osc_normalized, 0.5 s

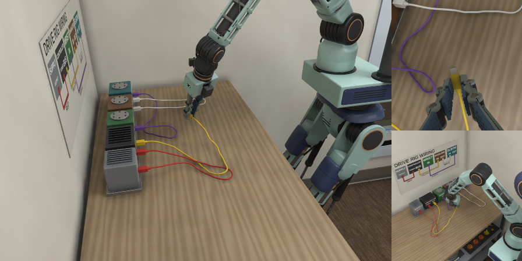R 571 8 80, 19 -37 -91, -88 -47 1, 15. Base. Camera 736 1088 649, -14 -85 -51, -98 19 -3

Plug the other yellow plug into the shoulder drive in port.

[0.161, -0.168, 0.067, 0.012, -0.004, 0.392, 1.00, 0.000, 0.000, 0.000]
